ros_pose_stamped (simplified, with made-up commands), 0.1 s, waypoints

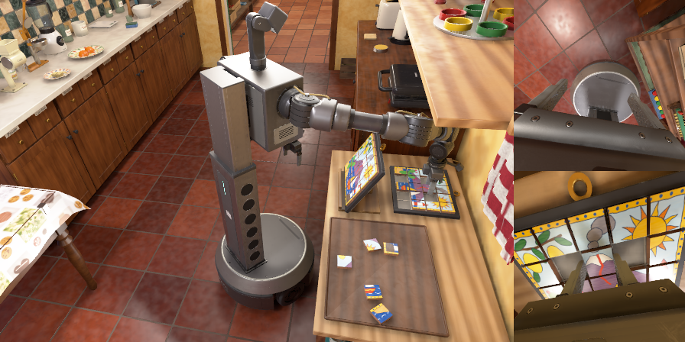R 544 -530 750, 0 0 -100, -72 -69 0, 49. L 294 116 643, 0 0 -100, 0 -100 0, 110. Base. Camera -652 -1136 1826, 39 68 -63, 83 -55 -7
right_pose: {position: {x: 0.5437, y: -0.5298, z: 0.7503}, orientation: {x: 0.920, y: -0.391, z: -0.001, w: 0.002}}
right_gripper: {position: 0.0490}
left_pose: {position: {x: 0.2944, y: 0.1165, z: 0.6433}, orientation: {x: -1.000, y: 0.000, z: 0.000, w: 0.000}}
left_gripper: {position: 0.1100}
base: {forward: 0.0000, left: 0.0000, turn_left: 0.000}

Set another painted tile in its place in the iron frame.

right_pose: {position: {x: 0.5435, y: -0.5296, z: 0.7496}, orientation: {x: 0.922, y: -0.387, z: -0.001, w: 0.003}}
right_gripper: {position: 0.0600}
left_pose: {position: {x: 0.2949, y: 0.1163, z: 0.6433}, orientation: {x: -1.000, y: 0.000, z: 0.000, w: 0.000}}
base: {forward: 0.0001, left: 0.0000, turn_left: 0.001}
